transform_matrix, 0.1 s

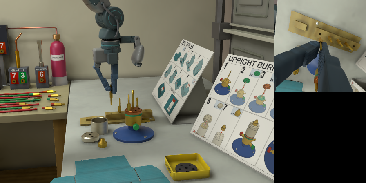R 636 6 120, 0 0 -100, 94 -33 0, 3. Base. Camera 97 -1012 427, 52 82 -26, 84 -54 -1
matrix: 0.333 0.943 0.000 0.636 0.943 -0.333 -0.002 0.006 -0.002 0.001 -1.000 0.120; gripper: 0.003
base: 0.000 0.000 0.000

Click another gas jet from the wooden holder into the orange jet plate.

matrix: 0.267 0.964 0.000 0.638 0.964 -0.267 -0.002 -0.014 -0.002 0.000 -1.000 0.158; gripper: 0.000
